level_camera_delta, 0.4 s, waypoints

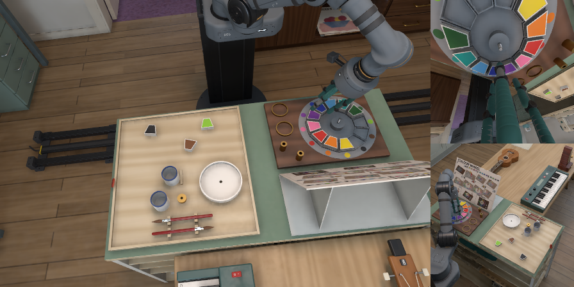R 301 802 596, -29 94 19, -11 17 -98, 53. Base. Camera 880, -6 87 50, 100 7 0

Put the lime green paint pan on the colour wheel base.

R400501495468565523500
